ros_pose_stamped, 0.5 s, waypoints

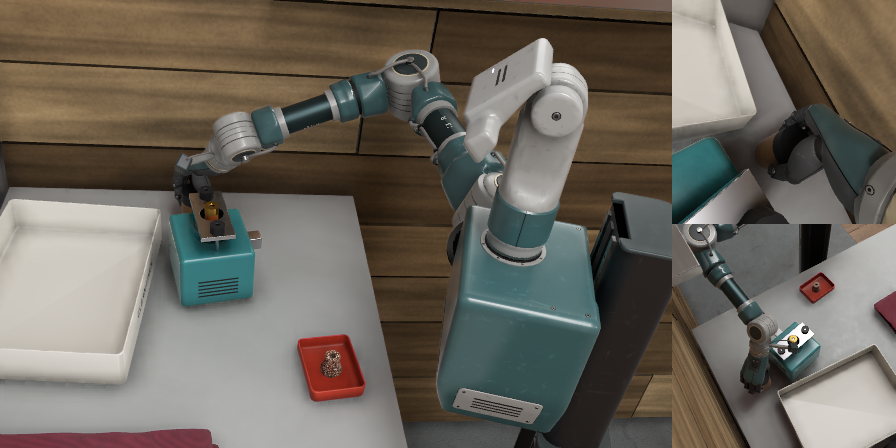R 597 -387 63, -1 2 -100, 83 -55 -2, 50, tips 15 11 124, 21 75 125, 4 77 125, -13 70 122, -28 71 109. Base. Camera 183 781 953, 9 -80 -59, -98 -19 11
pose: {position: {x: 0.5970, y: -0.3871, z: 0.0626}, orientation: {x: -0.882, y: -0.472, z: -0.001, w: 0.010}}
gripper: {position: 0.0501}
thumb: {thumb_x: 0.0147, thumb_y: 0.0109, thumb_z: 0.1244}
index: {index_x: 0.0214, index_y: 0.0753, index_z: 0.1253}
middle: {middle_x: 0.0037, middle_y: 0.0767, middle_z: 0.1252}
ring: {ring_x: -0.0125, ring_y: 0.0697, ring_z: 0.1218}
little: {little_x: -0.0279, little_y: 0.0713, little_z: 0.1093}
base: {forward: 0.0000, left: 0.0000, turn_left: 0.000}

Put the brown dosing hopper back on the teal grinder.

pose: {position: {x: 0.5981, y: -0.3865, z: 0.1241}, orientation: {x: -0.882, y: -0.472, z: -0.001, w: 0.011}}
gripper: {position: 0.0357}
thumb: {thumb_x: 0.0159, thumb_y: 0.0332, thumb_z: 0.1212}
index: {index_x: 0.0208, index_y: 0.0607, index_z: 0.1223}
middle: {middle_x: 0.0039, middle_y: 0.0680, middle_z: 0.1231}
ring: {ring_x: -0.0125, ring_y: 0.0666, ring_z: 0.1208}
little: {little_x: -0.0278, little_y: 0.0715, little_z: 0.1093}
